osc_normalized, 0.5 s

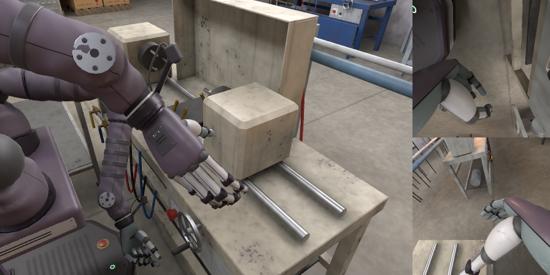R 419 -467 972, 73 4 -68, -19 -95 -25, 114, tips 15 -24 137, 21 109 141, 4 109 141, -13 110 136, -28 111 118. L 337 -245 443, 28 -95 -13, 21 -7 97, 9, tips 15 -24 139, 15 -60 140, 7 -35 80, -9 -32 70, -22 -32 63. Camera 176 -791 1301, 44 69 -57, 84 -54 0

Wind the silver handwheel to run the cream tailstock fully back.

[0.000, -0.002, -0.001, 0.000, 0.000, 0.000, -1.00, 0.000, 0.000, 0.000, 0.000, 0.000, 0.000, 0.000, 0.000, 0.000, 0.000, 0.000, 0.000, 0.000, 0.000, 0.000, 0.023, -0.272, 0.351, 0.369, 0.033, -0.090, 0.82, 0.000, 0.000, 0.000, 0.000, 0.000, 0.000, 0.000, 0.000, 0.000, 0.000, 0.000, 0.000, 0.000, 0.000, 0.000]
